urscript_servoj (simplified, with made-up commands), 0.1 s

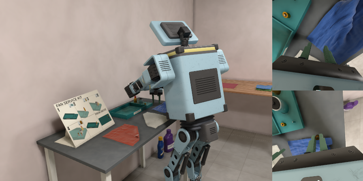R joints 75 27 -67 91 57 -89 31, 530 -123 98, 19 7 -98, 43 -90 1, 13. L joints 72 10 -74 92 59 -100 36, 415 -10 74, 0 0 -100, -64 -77 0, 41. Torso joints 491. Base. Camera -1102 1034 635, 85 -47 -24, -50 -87 -4
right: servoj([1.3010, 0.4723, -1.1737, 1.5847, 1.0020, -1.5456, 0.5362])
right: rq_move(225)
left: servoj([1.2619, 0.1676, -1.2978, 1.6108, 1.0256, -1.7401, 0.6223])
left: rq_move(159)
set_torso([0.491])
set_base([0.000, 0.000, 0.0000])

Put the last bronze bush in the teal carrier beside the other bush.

right: servoj([1.3334, 0.3264, -1.1892, 1.4345, 0.9714, -1.5376, 0.5348])
right: rq_move(236)
left: servoj([1.2222, 0.1505, -1.3438, 1.7458, 1.0045, -1.7748, 0.6654])
left: rq_move(150)
set_base([0.000, 0.000, 0.0001])
